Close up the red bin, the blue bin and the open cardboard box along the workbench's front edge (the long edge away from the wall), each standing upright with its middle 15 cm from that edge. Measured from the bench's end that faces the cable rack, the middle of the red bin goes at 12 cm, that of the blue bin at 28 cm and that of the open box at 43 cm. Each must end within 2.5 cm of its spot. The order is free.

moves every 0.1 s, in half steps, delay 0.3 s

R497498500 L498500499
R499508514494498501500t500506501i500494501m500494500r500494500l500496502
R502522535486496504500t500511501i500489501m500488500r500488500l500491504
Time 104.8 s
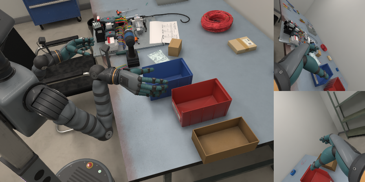C546 R505634394592525530535477409096t515488623i521606624m504606625r487607622l472604602e445690376 L429643462599512499499497400096t515512623i521394624m504394625r487393622l472396602e340689445

R503534557477494507500t500511501i500488501m500488500r500488500 L496498499
R500542572469492506500t500512500i500488500m500488500r500488500
R495548576467488506500t500512500i500489500m500488500r500488500l501495503
R490548572467486506500t500512500i500489500m500488500r500488500l501490503
R487548567466484503500t500502500i500501500m500499500r500495500l500490502
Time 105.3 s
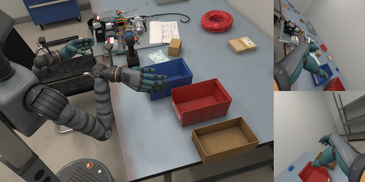C546 R505642406590533529540464416075t515501624i521591626m504592625r488592622l472596606e443690376 L429643462599512499499497400096t515512623i521394624m504394625r487393622l472396602e340689445

R484548564466482501500t500509500i500496500m500498500r500495500l500491501
R481548562467482499500t500501500m500497500l500498500
R480550559467482499500t500503500i500496500m500495500r500496500l500496500
R477554556466482498500m500498500r500498500
R474556557467482496500t501512498i500494499m500498499e501500493
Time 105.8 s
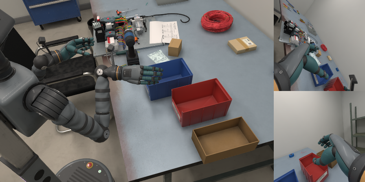C546 R502654423585544529551443436055t515513625i521583626m504584625r488581622l472583609e440692375 L429643462599512499499497400096t515512623i521394624m504394625r487393622l472396602e340689445

R470558556467484496500t500502500i500497500m500498500
R467558553466484498500t500506500i500496500m500496500
R460552552466484501500t499496500i500501500m500499500
R454544550467484499500t500497500
R453540552466484498500
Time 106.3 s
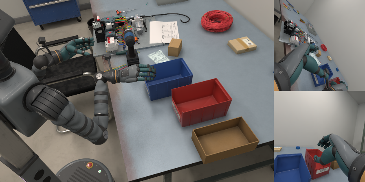C546 R495672441582552526557424470043t515519624i521577625m504578625r488578622l472580609e438693373 L429643462599512499499497400096t515512623i521394624m504394625r487393622l472396602e340689445

R454540553466484498500e498496522
R462540549470484499500e515490523
R477542544476486498500e516490521
R489530530484492500500
R496512512494496501500
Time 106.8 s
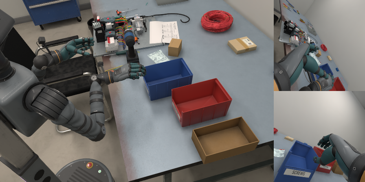C546 R483684455579558520558419504047t515516624i521578625m504578625r488578622l472580609e437692378 L429643462599512499499497400096t515512623i521394624m504394625r487393622l472396602e340689445

hold
hold
hold
R498498499
hold
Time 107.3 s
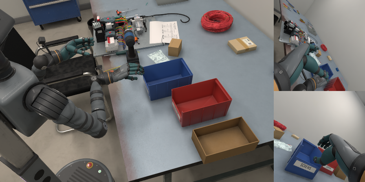C546 R482689459579559519557419512047t515516624i521578625m504578625r488578622l472580609e438692380 L429643462599512499499497400096t515512623i521394624m504394625r487393622l472396602e340689445

R497496497
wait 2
R500504500r500499500l500499500
R507528501t500505500i500495500m500496500r500495500l500494500
R516552503r500495500
R523566503i500495500m500496500r500495500l500494500
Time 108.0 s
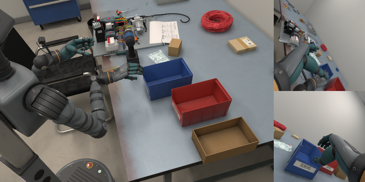C546 R482688459579559519557419512047t515516624i521578625m504578625r488578622l472580609e438692380 L429643462599512499499497400096t515512623i521394624m504394625r487393622l472396602e340689445

R523566503t500504500i500495500m500496500r500495500l500494500
R520560504i500496500m500496500r500495500l500495500
R516550503t500503500i500496500m500496500r500495500l500495500
R512538502t500504500i500496500m500496500r500495500l500495500
R507526501i500496500m500496500r500495500l500495500
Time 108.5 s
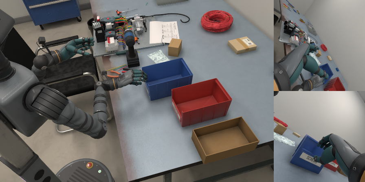C546 R487704460579559519557419512034t515522624i521570625m504572625r488571622l472571609e437692380 L429643462599512499499497400096t515512623i521394624m504394625r487393622l472396602e340689445

R503514500t500504500i500496500m500496500r500495500l500495500
Rt499504500i500496500m500496500r500494500l500495500
Rt499504500i500496500m500496500r500494500l501500500
R498500499t500504500i500495500m500496500r500499499
Rt500504500i500495500m500496500l500501500
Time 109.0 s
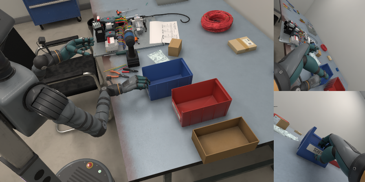C546 R490712461579558519557419512023t516527624i521564625m504566625r488563622l472565609e437692382 L429643462599512499499497400096t515512623i521394624m504394625r487393622l472396602e340689445

Rt500505500i500497500m500496500r500501499
Rt500499500i500500499m500496500
Ri500500499m500496500
Rm500496501
Rm500495500
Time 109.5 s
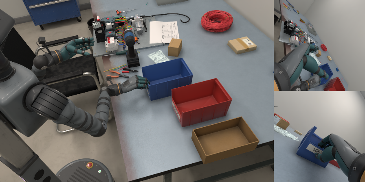C546 R490712461579559519557419512013t515531625i521561626m504560625r487562622l472565609e437692382 L429643462599512499499497400096t515512623i521394624m504394625r487393622l472396602e340689445

Ri500501500m500494500
Rt500504499i500499500m500498499l500499500
Rt501510498i500496499m500498498r500499500
Rt502516495i500492498m500496497r500498500l500498500
Rt502516495i499492497m500495497r500497499
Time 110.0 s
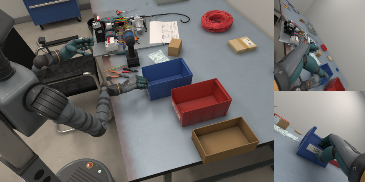C546 R490712461579559519557419512013t515530624i521561625m504555626r487562621l472565609e437692382 L429643462599512499499497400096t515512623i521394624m504394625r487393622l472396602e340689445

R498496499m500494497r500496499l500497499
R500484497500498500500t501513496i499492498m501493497
R500468497501496498500i500493498e516496490
R500456497503496497500m501495497
R498452499501496496500
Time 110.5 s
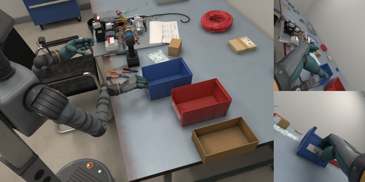C546 R489711461578560519558420513007t515534624i520559624m504554625r487561621l472564609e437692381 L429643462599512499499497400096t515512623i521394624m504394625r487393622l472396602e340689445

R498468499
hold
R497496497
hold
hold
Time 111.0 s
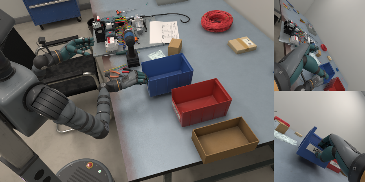C546 R490703461578560521558420515008t515534624i521559625m505554625r487560621l472563609e440691379 L429643462599512499499497400096t515512623i521394624m504394625r487393622l472396602e340689445

R475498490501498496500
R448502478501496496500
R425502465501494496500
R410500455501492496500
R407502450501494496500e473512454
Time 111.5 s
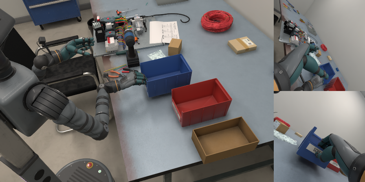C546 R484704459578559522557419515008t515534624i521559625m505554625r487560621l472563609e438692376 L429643462599512499499497400096t515512623i521394624m504394625r487393622l472396602e340689445

R408502448501496496500e472510459
R411502445501496496500e468508461
R417500440e467506458
R437498425e479500444
R464498408501502496500t500514495r501497499l501500500e496490429
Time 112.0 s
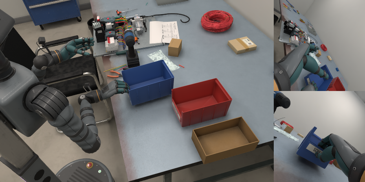C546 R460704445577558527555419518008t515534624i521559625m505554625r487560621l472563609e429696363 L429643462599512499499497400096t515512623i521394624m504394625r487393622l472396602e340689445

R493498398501504496500e512480422
R515500399501506496500e510474415
R530504406501508496500e507470418
R537506417501510496500
R530514442
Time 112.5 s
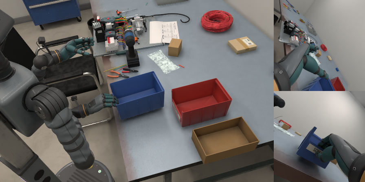C546 R452704421577558526555418517008t515533624i521559625m505554625r488560621l473564609e428692342 L429643462599512499499497400096t515512623i521394624m504394625r487393622l472396602e340689445

R518522466501504496500
R505526484m500496498
R501524493
R497514497
hold
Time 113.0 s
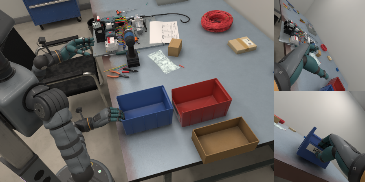C546 R459710407579557522555418514008t515533623i521559625m505554625r488559621l473564609e431687332 L429643462599512499499497400096t515512623i521394624m504394625r487393622l472396602e340689445

hold
hold
R498502499500500500500t500507498i500496499m500498499r500499499
Rt500499500i500499500m500499500r500499500
R498502499i500501500m500501500r500501500l500501500
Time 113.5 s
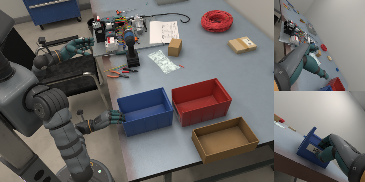C546 R459712407579557522555418514008t515534623i521559625m504554626r488560621l473564609e431687332 L429643462599512499499497400096t515512623i521394624m504394625r487393622l472396602e340689445

R497498500t500498500i500501500m500502500r500501500l500502500
R497478500t500498500i500502499m500503499r500502500l500503500
R498454499t500497500i500502499m500503499r500503500l500503500
R500434497t500490500i500509500m500511499r500509500l500508500e493492484
R498428499t500484501i500512501m500515500r500509500l500511500e487492484
R498442499t500489501i500509501r500509500l499508500e494496492
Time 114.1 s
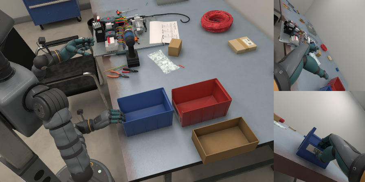C546 R459708407579557522555418514013t515531624i521562625m504557625r488562622l473567609e431686331 L429643462599512499499497400096t515512623i521394624m504394625r487393622l472396602e340689445

R498464499t500497500m500507500l499502500
R498482499t500502500
hold
hold
hold
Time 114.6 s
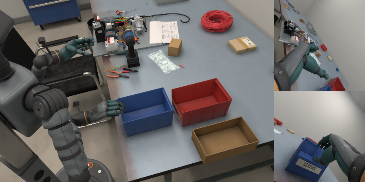C546 R459694407579557522555418514040t515518624i521573626m504573625r488574622l472577609e429685329 L429643462599512499499497400096t515512623i521394624m504394625r487393622l472396602e340689445

hold
L498498499
R498490499e502490501 L498490499e500490500
R498472499e502474501 L498474499e497474500
R498458499e500462500 L498458499e500460500
R497454500e500458500 L498454499e502456501
R497458500e500458500 L497456500e500458500
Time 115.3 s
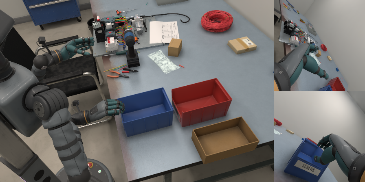C546 R459692407579557522555418514039t515519624i521573626m504573625r488574622l472576609e430682329 L429641462599512499499497400096t515512623i521394624m504394625r487393622l472396602e340686445

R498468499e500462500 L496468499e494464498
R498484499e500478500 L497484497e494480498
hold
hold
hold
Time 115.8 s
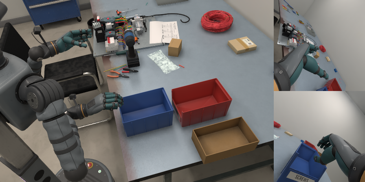C546 R459682407579557522555418514039t515520624i521573626m504573625r488574622l472576609e430672329 L429631462599512499499497400096t515512623i521394624m504394625r487393622l472396602e339677445

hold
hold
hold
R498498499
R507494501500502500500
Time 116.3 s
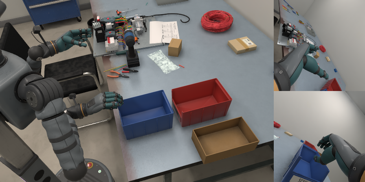C546 R459682407579557522555418514039t515520624i521573626m504573625r488574622l472576609e430672329 L429631462599512499499497400096t515512623i521394624m504394625r487393622l472396602e340677445

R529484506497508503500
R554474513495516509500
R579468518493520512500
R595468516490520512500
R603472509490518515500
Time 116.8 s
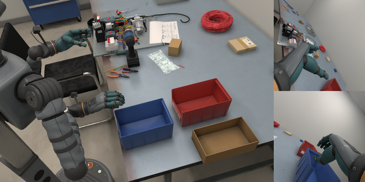C546 R464679408579559518557419513039t515519624i521573626m504573625r488574622l472576609e431674332 L429631462599512499499497400096t515512623i521394624m504394625r487393622l472396602e340677445

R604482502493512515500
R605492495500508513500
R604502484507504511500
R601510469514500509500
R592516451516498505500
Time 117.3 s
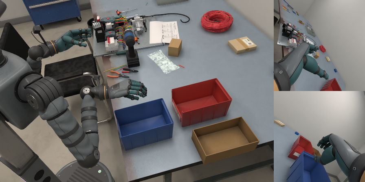C546 R491674410571570501570429508039t515520624i521573626m504573625r488574622l472576609e442675342 L429631462599512499499497400096t515512623i521394624m504394625r487393622l472396602e340677445

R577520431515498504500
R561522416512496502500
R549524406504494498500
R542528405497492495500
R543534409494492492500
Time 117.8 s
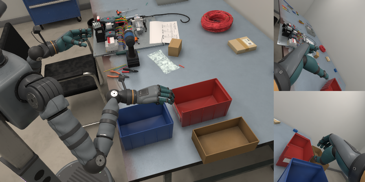C546 R516678398566575510575434500039t515520624i521573626m504573625r488574622l472576609e445663325 L429631462599512499499497400096t515512623i521394624m504394625r487393622l472396602e339677445

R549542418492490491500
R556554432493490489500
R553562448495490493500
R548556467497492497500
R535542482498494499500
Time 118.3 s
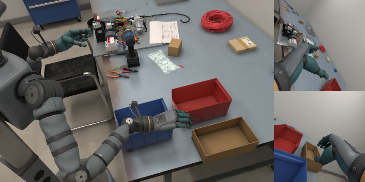C546 R530688374569571514571430509039t515520624i521573626m504573625r488574622l472576609e437656314 L429631462599512499499497400096t515512623i521394624m504394625r487393622l472396602e339677445

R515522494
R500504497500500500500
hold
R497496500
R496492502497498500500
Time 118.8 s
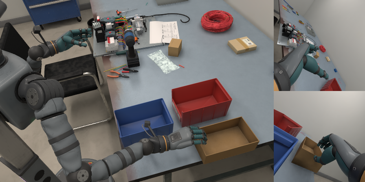C546 R540699367569570516569429515039t515520624i521573626m504573625r488574622l472576609e438662319 L430631462599512499499497400096t515512623i521394624m504394625r487393622l472396602e339677445

R491480508493492502500
R481464513489484501500
R473450514484478500500
R469446513484472497500
R464448512484468495500
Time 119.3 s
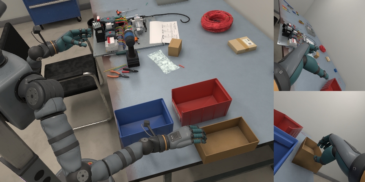C546 R539696368568572517569430520039t515520624i521573626m504573625r488574622l472576609e440656315 L429631462599512499499497400096t515512623i521394624m504394625r487393622l472396602e339677445

R462450508485468493500
R465456505488470490500
R465462502487470487500
R463470501487470487500
R463478498487470487500e442570527
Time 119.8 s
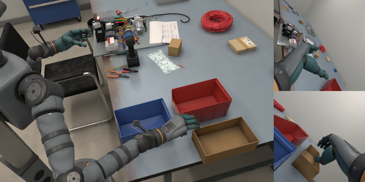C546 R530683372565572524556433548039t515520624i521573626m504573625r488574622l472576609e436645307 L429631462599512499499497400096t515512623i521394624m504394625r487393622l472396602e339677445

R462488500487470487500e455564533
R462496502489470486500e468550530
R462502502489470486500
R460508501489470486500
R459514500487470487500
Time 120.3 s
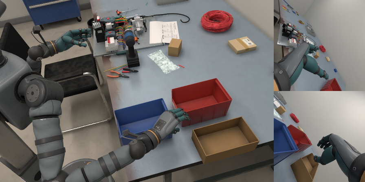C546 R520677372566567534531435569039t515520624i521573626m504573625r488574622l472576609e422659312 L429631462599512499499497400096t515512623i521394624m504394625r487393622l472396602e340677445

R459518500486470486500
R459520500487470484500
R456522500486470486500
R454522499486472486500
R453522495486472486500
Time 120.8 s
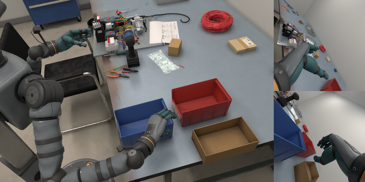C546 R510680373564563545501442581039t515520624i521573626m504573625r488574622l472576609e418664316 L429631462599512499499497400096t515512623i521394624m504394625r487393622l472396602e340677445

R452518492485472487500e494486488
R452512492486472489500
R453506495486470489500
R457504496486472489500
R467506499489476488500
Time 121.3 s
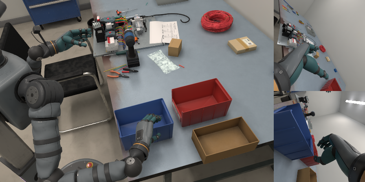C546 R497686372559561553471455585039t515520624i521573626m504573625r488574622l472576609e415662315 L429631462599512499499497400096t515512623i521394624m504394625r487393622l472396602e340677445

R477506502492484491500
R489502501495492496500
hold
hold
R498516506t500502500i500497500m500499500r500498500l500497500
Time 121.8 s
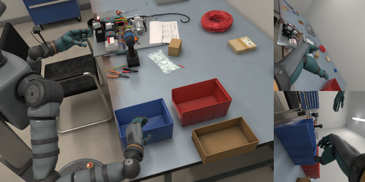C546 R488688372553561558450468580039t515520624i521573626m504573625r488574622l472576609e415660313 L429631462599512499499497400096t515512623i521394624m504394625r487393622l472396602e339677445

R498534512500498500500t500505500i500494500m500496500r500495500l500494500
R497540513t500505500i500494500l500494500
R497536513t500505500i500494500m500496500r500495500l500495500
R495528509t500504500i500494500m500496500r500495500l500495500e502506507
R495520506t500504500i500494500m500496500r500495500l500495500
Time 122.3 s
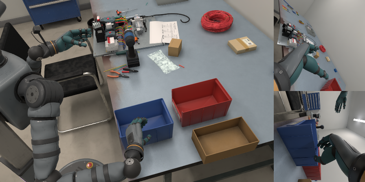C546 R488692374552562559449468579032t515523624i521569626m504571625r488571622l472572609e416663315 L429631462599512499499497400096t515512623i521394624m504394625r487393622l472396602e340677445

R497510503t500504500i500494500m500496501r500495500l500495500
Rt500504500i500494500m500496501r500495500l500495500
Rt500504500i500494500m500495500r500495500l500495500
Rt500504500i500493500m500494500r500495500l500495500
Rt500505500m500494500r500495500l500495500
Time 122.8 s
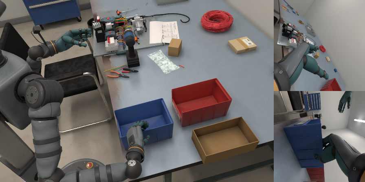C546 R488699376552562559449468579018t515529624i521560626m504565626r488563622l472564609e416664317 L429631462599512499499497400096t515512623i521394624m504394625r487393622l472396602e339677445

Rt500505500i500499499m500494500r500495500l500495500
Rt499500500m500494500r500495500l500495500
Rm500494499r500495500
Rt500507498i499496499m500499499r500494500l500496500
Rt502518494i499490497m500498498r500497499l500499500
